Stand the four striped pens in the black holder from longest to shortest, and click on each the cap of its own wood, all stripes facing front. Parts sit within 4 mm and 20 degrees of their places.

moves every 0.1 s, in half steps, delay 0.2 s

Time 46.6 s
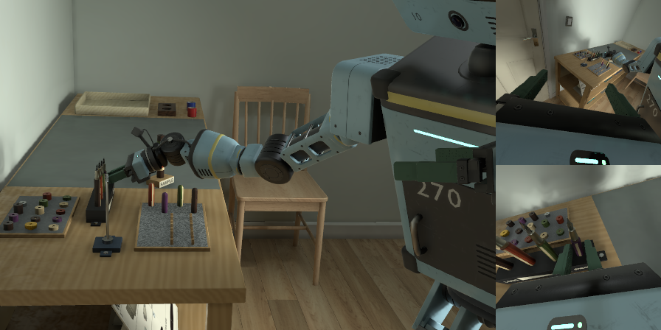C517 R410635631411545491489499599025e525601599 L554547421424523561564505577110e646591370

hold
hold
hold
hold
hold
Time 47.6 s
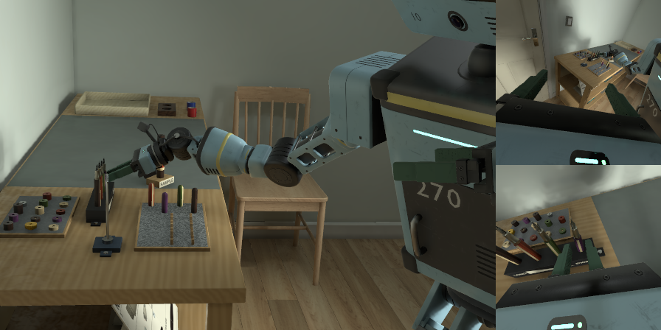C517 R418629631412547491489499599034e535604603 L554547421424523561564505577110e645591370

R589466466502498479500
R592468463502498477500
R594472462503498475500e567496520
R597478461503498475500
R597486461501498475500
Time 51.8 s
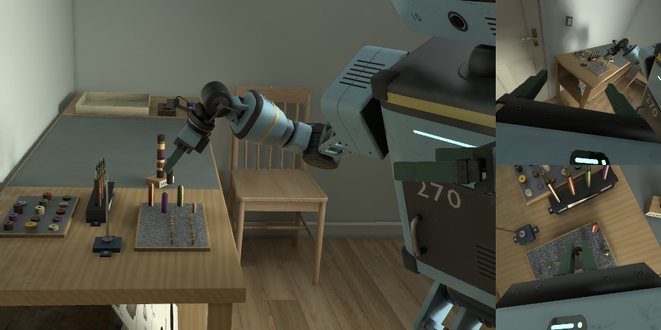C517 R449609600448585511520500598014e545593615 L554547421424523561564505577110e645591370

R413452470502536501500
R417458476500534500500
R423466483499530502500
R438484495499520502500
R453502505500510500500
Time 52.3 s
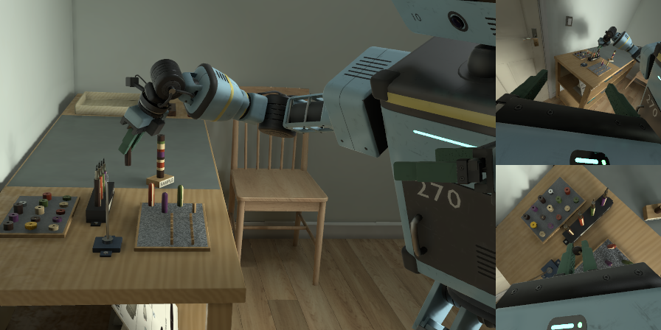C517 R426598594455585528550498586014e519569610 L554547421424523561564505577110e645591370

R473510509
R490506505
hold
R500502500
hold
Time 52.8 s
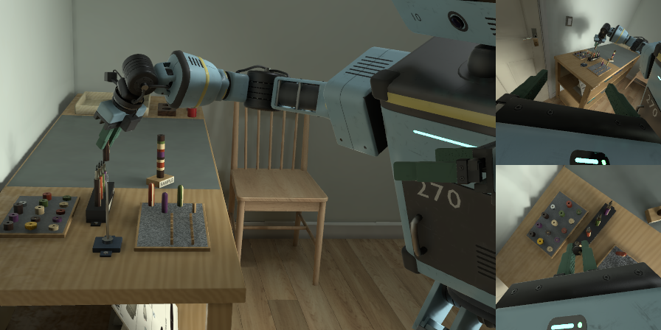C517 R419598595456584530554498584014e514561608 L554547421424523561564505577110e645591370

hold
hold
R489500500
R478502502
R473504504
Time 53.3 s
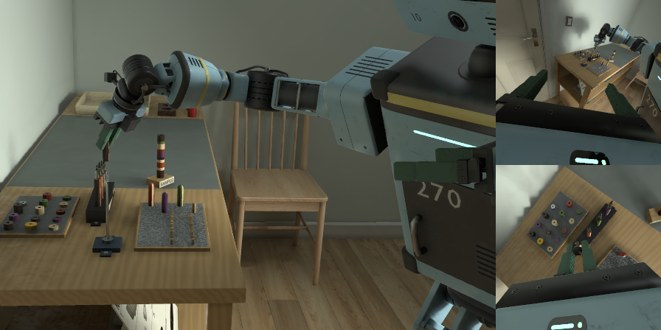C517 R418598595456585530554498584014e514560608 L554547421424523561564505577110e645591370

R474508505
R486512503
R496516500
R500522500
R500524500
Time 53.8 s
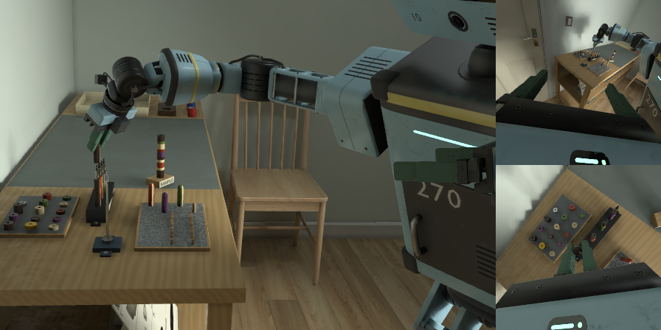C517 R414601596456585530554498584014e511554605 L554547421424523561564505577110e645591370

R500526500
R500524500
R500516500
hold
R500500500
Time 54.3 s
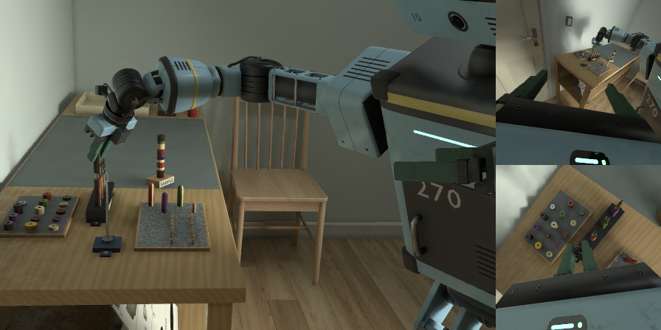C517 R414607596456584530554498584014e510555605 L554547421424523561564505577110e645591370

hold
R500502500
R500512500
R500524500
R500526500
R500524500
R502528501498500499500
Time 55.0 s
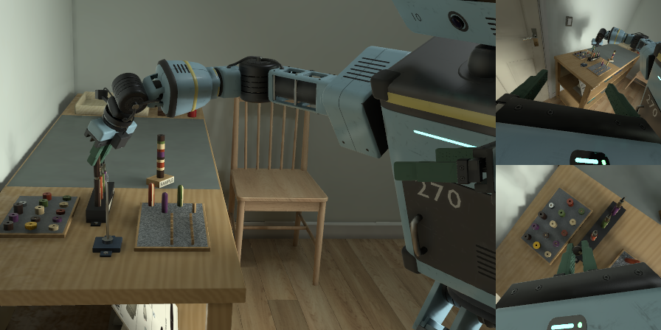C517 R413610596456584530554498584014e510554605 L554547421424523561564505577110e645591370

R501534503
hold
R501532503
hold
hold
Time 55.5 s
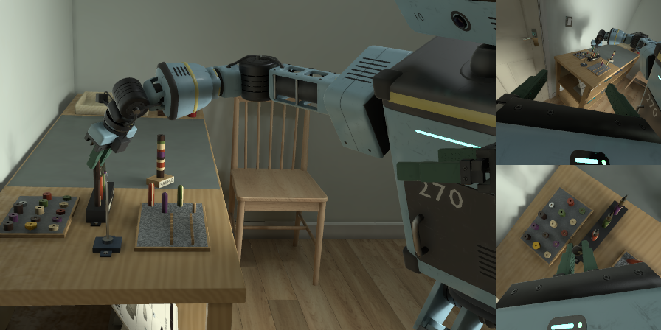C517 R413612596455584531554498584015e510554604 L554547421424523561564505577110e645591370

R501508503
R501494503497500497514
R499492502
hold
hold
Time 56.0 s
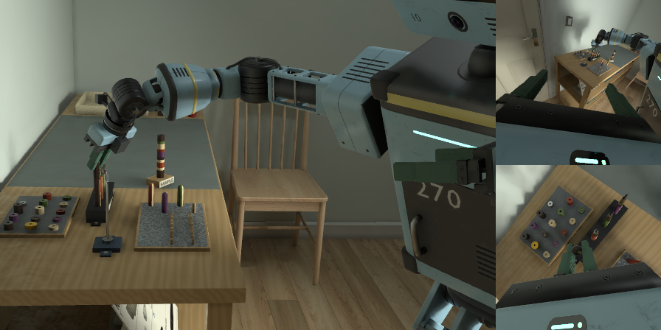C517 R413611596456584530554498584014e510554604 L554547421424523561564505577110e645591370

hold
hold
hold
hold
hold
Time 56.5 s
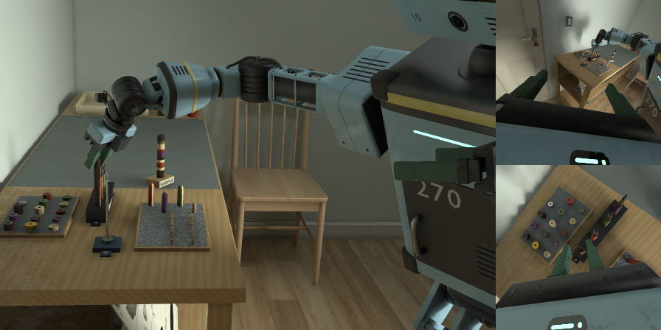C517 R413611596456585530554499584028e510554604 L554547421424523561564505577110e645591370

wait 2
R511478494
R525460486500502500506
R544458492500506500500
R562472505500512500500
R572504524500518500500e546578525
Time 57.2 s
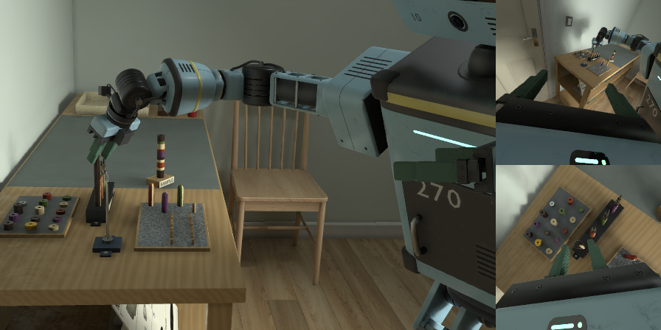C517 R419604594456585530556499583034e514561607 L554547421424523561564505577110e645591370

R575534540500524500500e551572522
R575548549499526497500
R575550549499526497500
R572554547501524498500
R564556545501522498500
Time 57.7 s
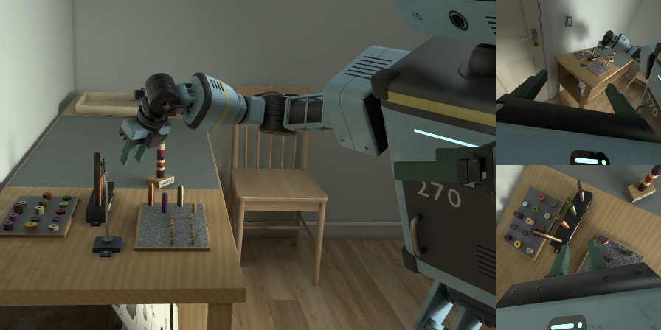C517 R439611604464585538571499570034e528580613 L554547421424523561564505577110e646591371

R544554535499516497500
R523550524498510499500
R506532513
R500514504
hold
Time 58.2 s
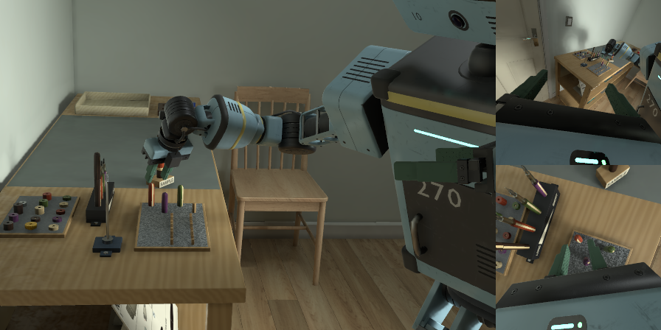C517 R449624612469586542580499560034e538589614 L554547421424523561564505577110e646591370

hold
hold
R491516505502500501500
R485532511
R484536513
R486532514
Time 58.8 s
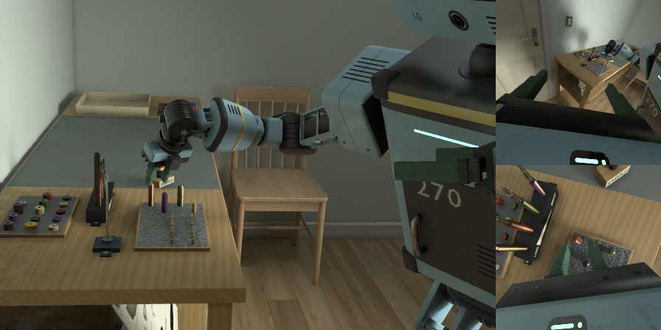C517 R448627613469585542580499560034e537589614 L554547421424523561564505577110e646590370

R488530515
R490528513
R493518508
hold
hold
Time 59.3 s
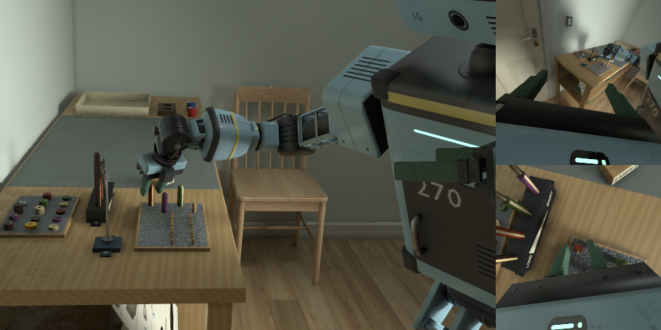C517 R445635616469585542580499560034e536590613 L554547421424523561564505577110e646590370

R503500499500500500466
hold
R500500500
hold
hold
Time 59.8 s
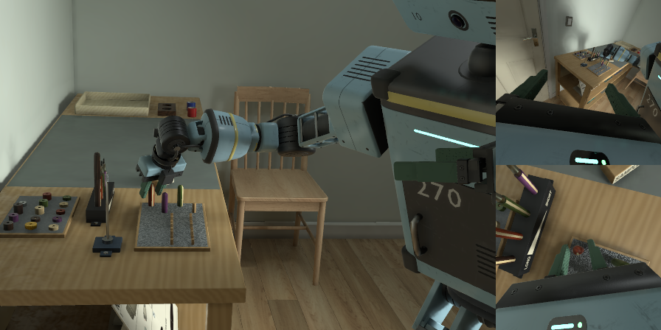C517 R445635616469585542580499560034e536590613 L554547421424523561564505577110e646590370

hold
hold
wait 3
R500476500
R500452500
R496440499500494500500
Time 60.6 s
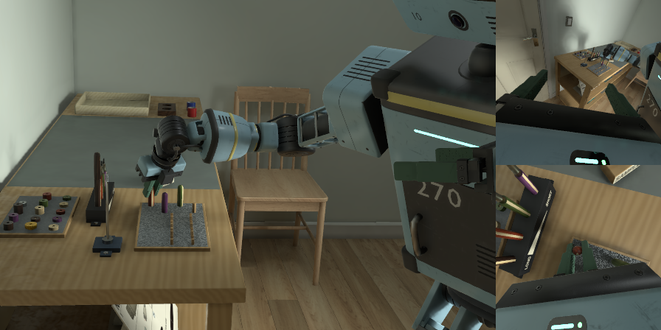C517 R445635616469585542580499560014e536590613 L554547421424523561564505577110e646591370

R490442498500488500500
R481448495500478500500
R473456492500468500500
R469464490500462500500
R468468489500462500500
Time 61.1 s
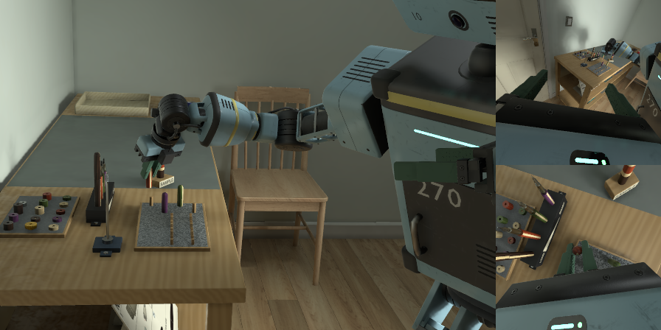C517 R441620615464585538572499570014e534585614 L554547421424523561564505577110e646591371

R468468489499462502500
R469466490499462502500
R469468490500462500500
R470468488500462500500
R470466488499462502500
